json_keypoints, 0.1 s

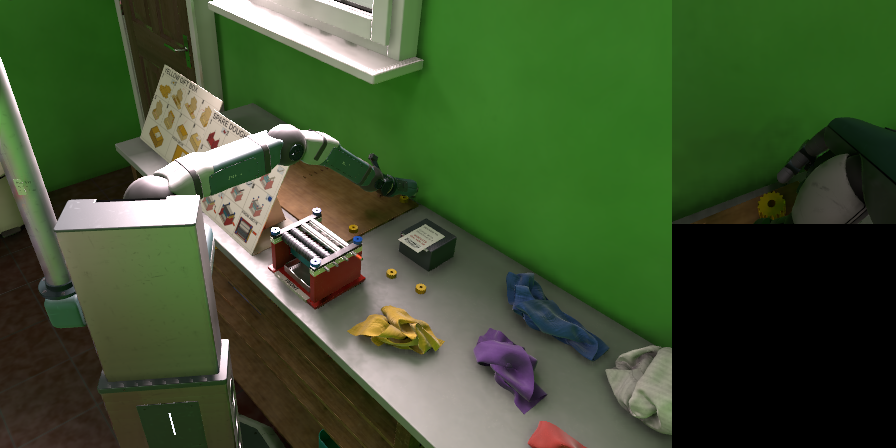R 542 -663 910, 68 -10 -73, -15 -99 0, 25, tips 15 19 124, 16 75 125, 6 43 74. Base. Camera -931 -266 1890, 80 -10 -59, -11 -99 2
{"arm": {"points": [461.3, -650.4, 997.8, 545.7, -640.8, 910.1, 539.0, -684.9, 910.1], "thumb": [15.1, 19.4, 124.3], "index": [15.5, 74.6, 125.5], "middle": [6.5, 43.4, 73.8]}, "base": [0.0, 0.0, 0.000]}

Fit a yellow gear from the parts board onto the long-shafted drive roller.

{"arm": {"points": [465.2, -658.0, 985.2, 549.5, -648.4, 897.5, 542.8, -692.3, 897.5], "thumb": [15.2, 19.6, 124.3], "middle": [6.5, 43.4, 73.9]}}
